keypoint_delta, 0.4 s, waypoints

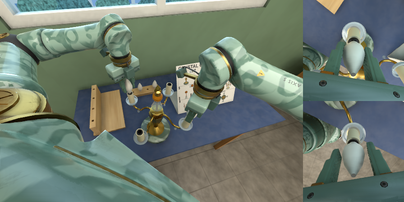R 145 343 210, 0 100 1, 57 -1 82, 45. L -99 341 341, 2 100 -1, 74 -1 68, 33. Base. Head 34 52. Camera 628, 0 79 61, 100 0 0

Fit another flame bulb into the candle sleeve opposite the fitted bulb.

R500500499535501490464499513 L500501500504500458497501544 B500500500
